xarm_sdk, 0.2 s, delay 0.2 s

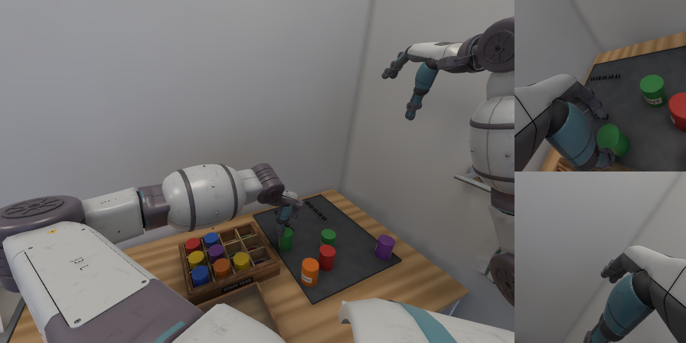R 789 99 539, 52 24 -82, 74 35 57, 119, tips 21 -14 152, 30 130 154, 6 130 155. L 685 370 114, -1 0 -100, -99 17 1, 57, tips 21 -20 153, 34 -96 155, 9 -97 155. Base. Camera 62 257 663, 83 28 -48, 30 -95 -3
right.set_servo_cartesian([789.1, 99.0, 538.7, 145.1, 0.3, 114.8])
right.set_gripper_position(850)
right.move_thumb(21.3, -13.6, 151.9)
right.move_index(29.9, 129.6, 153.6)
right.move_middle(5.8, 130.3, 154.5)
left.set_servo_cartesian([684.9, 369.6, 114.1, 179.6, 0.1, -99.9])
left.set_gripper_position(404)
left.move_thumb(21.3, -19.5, 153.0)
left.move_index(33.7, -96.2, 154.9)
left.move_middle(9.1, -96.7, 154.7)
base.move(0.0, 0.0, 0.0)

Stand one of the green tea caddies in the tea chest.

right.set_servo_cartesian([788.3, 99.2, 539.2, 145.1, 0.2, 114.9])
right.move_thumb(21.2, -13.5, 151.9)
right.move_index(30.0, 129.5, 153.6)
right.move_middle(5.7, 130.2, 154.5)
left.set_servo_cartesian([687.5, 368.8, 110.2, 180.0, 0.2, -99.8])
left.set_gripper_position(405)
left.move_thumb(21.4, -19.2, 153.0)
left.move_index(33.7, -96.4, 154.9)
base.move(0.0, 0.1, 0.0)
